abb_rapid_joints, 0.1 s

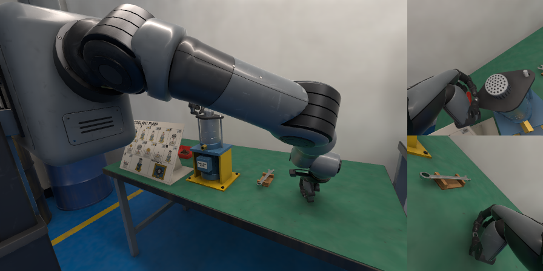R joints 40 58 -69 65 91 -21 -16, 627 -388 -1, 0 0 -100, 93 38 0, 1, tips 17 33 107, 25 57 108, 6 45 64, -14 43 56. L joints 99 60 -101 122 57 -70 105, 571 75 312, 0 0 -100, -98 -20 0, 0, tips 17 -34 107, 25 -57 109, 6 -44 66, -13 -41 58. Torso joints 681. Base. Camera -94 -499 456, 74 61 -27, 62 -78 -8
T_ROB_R: MoveAbsJ [40.4,57.5,-68.9,65.4,90.9,-21.0,-15.8], vmax, fine, tool0;
T_ROB_R: g_MoveTo 1.2;
T_ROB_R: Set_thumb [16.7,33.0,107.0];
T_ROB_R: Set_index [24.8,56.7,108.3];
T_ROB_R: Set_middle [5.6,44.6,63.8];
T_ROB_R: Set_ring [-13.6,43.1,56.2];
T_ROB_L: MoveAbsJ [99.5,59.9,-101.4,122.3,57.1,-70.1,104.6], vmax, fine, tool0;
T_ROB_L: g_MoveTo 0.0;
T_ROB_L: Set_thumb [16.7,-34.3,107.4];
T_ROB_L: Set_index [24.9,-57.3,109.4];
T_ROB_L: Set_middle [5.6,-43.7,66.3];
T_ROB_L: Set_ring [-13.3,-40.7,58.5];
Set_torso [680.7];
Set_base [0.0,0.0,0.0];

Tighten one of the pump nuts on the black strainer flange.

T_ROB_R: MoveAbsJ [40.3,57.2,-68.7,64.8,91.4,-21.1,-16.5], vmax, fine, tool0;
T_ROB_R: g_MoveTo 0.2;
T_ROB_R: Set_thumb [17.8,39.0,105.2];
T_ROB_R: Set_index [23.9,50.1,104.9];
T_ROB_R: Set_middle [5.6,44.6,63.7];
T_ROB_R: Set_ring [-13.5,43.2,56.3];
T_ROB_L: MoveAbsJ [97.4,67.3,-102.0,123.0,56.2,-49.7,76.3], vmax, fine, tool0;
T_ROB_L: Set_thumb [18.4,-41.2,104.2];
T_ROB_L: Set_index [24.9,-49.7,105.2];
T_ROB_L: Set_middle [5.6,-43.7,64.7];
T_ROB_L: Set_ring [-13.3,-41.5,57.7];
